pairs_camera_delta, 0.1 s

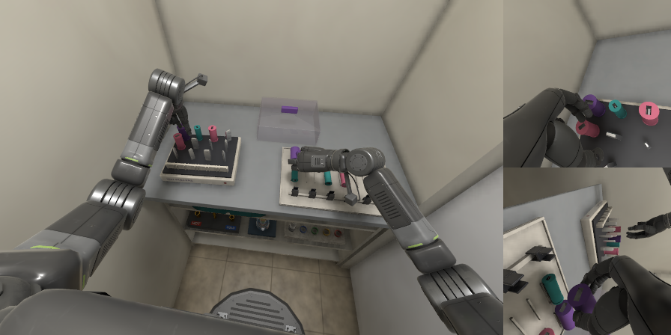R 174 -13 710, 0 -7 100, -100 1 0, 32, tips 15 23 124, 24 70 125, 6 70 125, -10 41 58, -21 40 52. L -234 -139 738, 14 66 74, 59 55 -60, 48, tips 15 -16 124, 23 -79 125, 7 -79 125, -10 -41 61, -22 -40 55. Base. Head 9 51. Camera 643, 0 -63 -78

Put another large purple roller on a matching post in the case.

R: position x=-29 y=-14 z=-7 rotation rx=+6.7 ry=-3.1 rz=-4.6 grip=-14 thumb thumb_x=+2 thumb_y=+24 thumb_z=-7 index index_x=-1 index_y=-13 index_z=-3 middle middle_x=+0 middle_y=-12 middle_z=-4 ring ring_x=-1 ring_y=+0 ring_z=-1 little little_x=+0 little_y=+0 little_z=-1 | L: position x=+36 y=-4 z=-13 rotation rx=-3.1 ry=+9.6 rz=+1.9 grip=-2 thumb thumb_x=+0 thumb_y=+0 thumb_z=+0 index index_x=+0 index_y=+1 index_z=+0 middle middle_x=+0 middle_y=+1 middle_z=+0 ring ring_x=+0 ring_y=+0 ring_z=+1 little little_x=+1 little_y=+1 little_z=+4 | base forward=+0 left=+0 turn_left=+0.0 | head pan=-0.2 tilt=+0.0
